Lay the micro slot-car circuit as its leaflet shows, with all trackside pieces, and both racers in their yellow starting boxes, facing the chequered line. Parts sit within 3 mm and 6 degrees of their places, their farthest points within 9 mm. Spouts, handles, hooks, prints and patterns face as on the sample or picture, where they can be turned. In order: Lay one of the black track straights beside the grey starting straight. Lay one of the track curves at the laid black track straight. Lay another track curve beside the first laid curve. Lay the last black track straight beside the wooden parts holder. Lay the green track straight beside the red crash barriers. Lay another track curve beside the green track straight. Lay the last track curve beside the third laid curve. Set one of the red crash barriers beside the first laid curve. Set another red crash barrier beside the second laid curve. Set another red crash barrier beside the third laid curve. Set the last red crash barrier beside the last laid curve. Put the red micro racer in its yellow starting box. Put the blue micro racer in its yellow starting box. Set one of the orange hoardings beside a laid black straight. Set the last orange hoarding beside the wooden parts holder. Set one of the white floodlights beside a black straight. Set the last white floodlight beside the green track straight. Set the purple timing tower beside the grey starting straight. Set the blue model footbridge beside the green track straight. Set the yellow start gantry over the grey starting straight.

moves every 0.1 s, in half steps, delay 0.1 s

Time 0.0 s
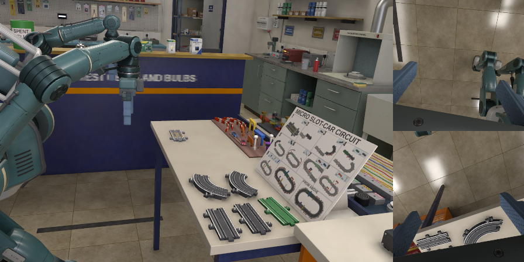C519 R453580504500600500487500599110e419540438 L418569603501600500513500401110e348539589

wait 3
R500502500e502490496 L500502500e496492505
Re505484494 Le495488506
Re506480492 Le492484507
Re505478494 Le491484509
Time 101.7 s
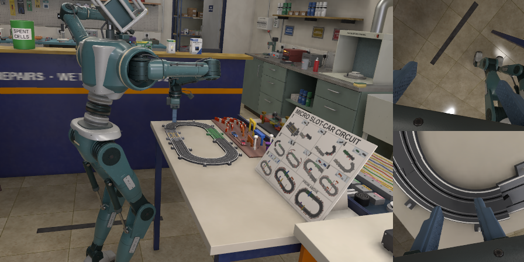C519 R477638684500600500501500400035e520558628 L390569776501600500565500424110e329510732

R480508475500516500500
hold
hold
R500500500
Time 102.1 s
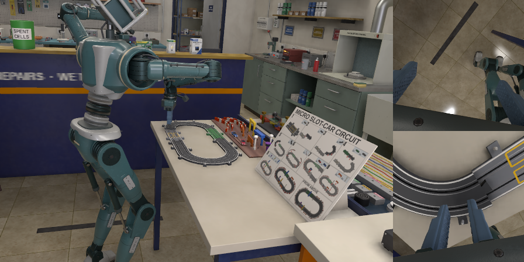C519 R473639680500600500491500400026e520559627 L390569776501600500565500424110e329510732

hold
R491502501
R475502503
R464504504
R459506505
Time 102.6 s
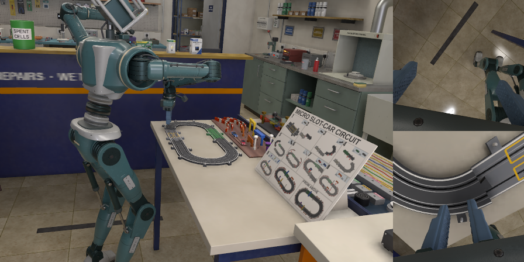C519 R470639680500600500491500400026e519560630 L390569776500600500565500424110e329510732

R466512503
R481516503
R493520501
R498520499
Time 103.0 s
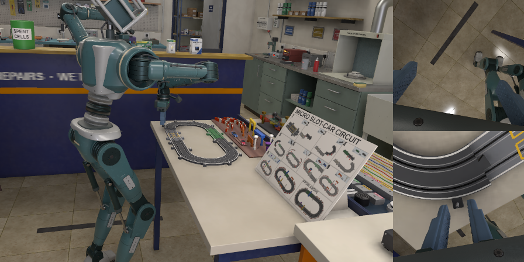C519 R464642681500600500491500400026e517563634 L390569776500600500565500424110e329510732

R500516500
hold
hold
R500500500499500502475
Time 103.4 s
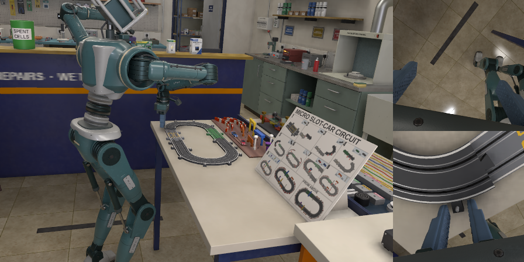C519 R464645681500600500491500400026e517564634 L390569776500600500565500424110e329510732

hold
hold
hold
hold
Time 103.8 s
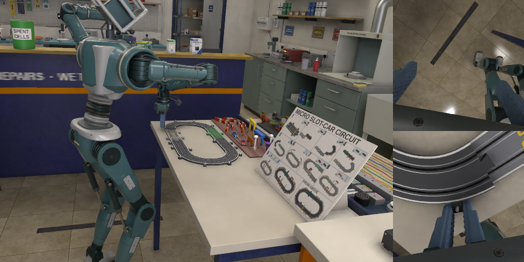C519 R464644681499600500491500400013e517564634 L390569776501600500565500424110e329510732

hold
R500498500
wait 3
R501504503e498494506
R501508503
R500508500
hold
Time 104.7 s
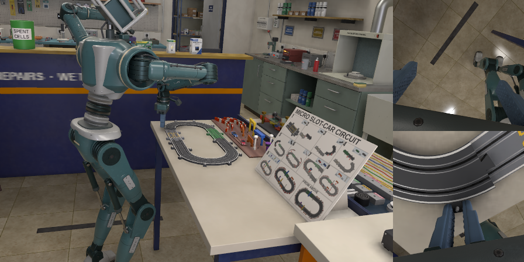C519 R464645681500600499491499400014e517564635 L390569776501600500565500424110e329510732

hold
R500502500
hold
R500498500
R500496500
hold
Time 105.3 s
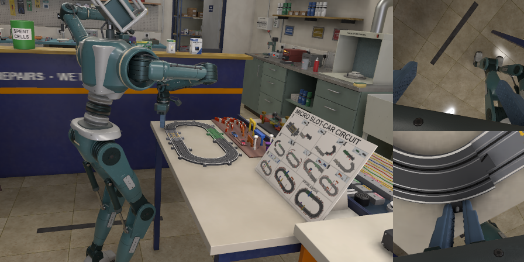C519 R464645681500600500491500400014e517564634 L390569776501600500565500424110e329510732

hold
R502504501
R502508501
hold
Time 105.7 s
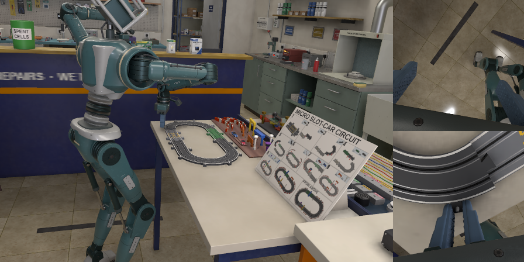C519 R464645681500600500491500400014e517564635 L390569776501600500565500424110e329510732

R500504500
hold
hold
R500508500
R500512500502500501511
